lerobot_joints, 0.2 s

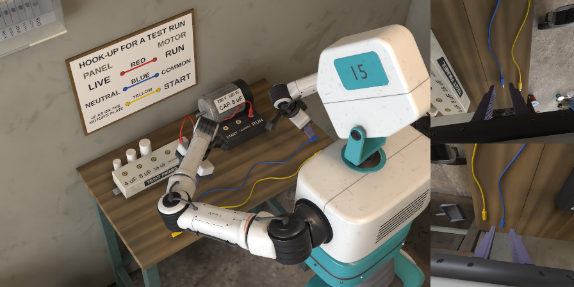R joints 90 29 -111 87 -102 96 -24, 483 -274 77, -4 -50 -87, 100 -9 1, 36. L joints 71 26 -81 82 -121 106 -41, 519 222 80, 3 38 -92, -100 6 0, 36. Torso joints 396. Camera -443 808 1545, 54 -40 -74, -62 -79 -2
{"right_j1.pos": 89.5, "right_j2.pos": 28.6, "right_j3.pos": -111.3, "right_j4.pos": 87.2, "right_j5.pos": -102.4, "right_j6.pos": 95.6, "right_j7.pos": -24.2, "right_grip.pos": 28, "left_j1.pos": 71.4, "left_j2.pos": 25.6, "left_j3.pos": -80.6, "left_j4.pos": 81.7, "left_j5.pos": -121.4, "left_j6.pos": 106.1, "left_j7.pos": -40.6, "left_grip.pos": 28, "t1.pos": 395.9}

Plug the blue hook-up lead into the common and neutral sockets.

{"right_j1.pos": 89.1, "right_j2.pos": 28.5, "right_j3.pos": -111.6, "right_j4.pos": 86.7, "right_j5.pos": -102.5, "right_j6.pos": 95.4, "right_j7.pos": -24.7, "right_grip.pos": 28, "left_j1.pos": 72.1, "left_j2.pos": 25.6, "left_j3.pos": -82.6, "left_j4.pos": 81.1, "left_j5.pos": -120.5, "left_j6.pos": 105.0, "left_j7.pos": -40.3, "left_grip.pos": 28, "t1.pos": 395.8}
